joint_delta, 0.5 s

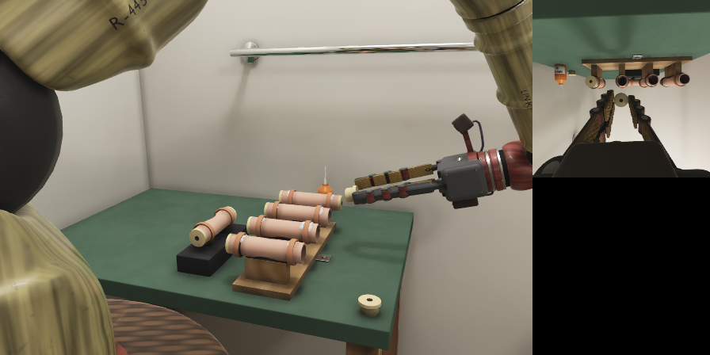R joints 60 53 19 67 52 100 32, 494 -373 111, 38 88 -27, -92 39 -2, 28. Torso joints 152. Camera -233 -183 336, 97 -3 -26, -4 -100 -2

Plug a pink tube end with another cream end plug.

R498591505454544558476492
